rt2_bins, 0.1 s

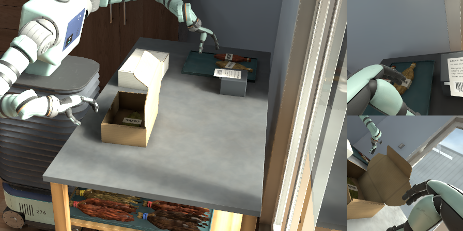R 370 -504 177, 44 37 -82, 62 54 57, 55, tips 12 5 105, 18 73 105, 3 73 105. L 668 243 136, 22 -23 -95, -72 -70 0, 81, tips 13 7 104, 18 -86 105, 3 -86 106. Base. Camera 870 -1749 982, -15 84 -51, 98 20 4

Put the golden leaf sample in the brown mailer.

0 128 128 128 128 128 128 81 128 128 128 128 128 128 128 128 128 134 139 127 127 127 144 0 128 128 128 128 128 128 128 128 128 128 128 128
